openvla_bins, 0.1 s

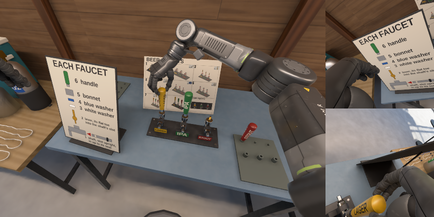R -2 -75 573, 1 70 71, -92 28 -27, 24, tips 14 28 124, 24 67 125, 6 67 124, -10 40 63, -21 39 57. L -322 -20 293, 0 70 72, 16 71 -69, 96, tips 15 12 123, 21 -106 124, 4 -106 125, -13 -107 122, -28 -104 102. Base. Head -9 45. Camera 619, 0 -70 -72

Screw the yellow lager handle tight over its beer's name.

128 128 128 130 153 154 24 128 127 129 128 128 128 128 128 128 128 128 128 128 128 128 128 128 128 128 128 128 255 128 128 128 128 128 128 128 128 128 128 128 128 128 128 128 128 128 128 128 128
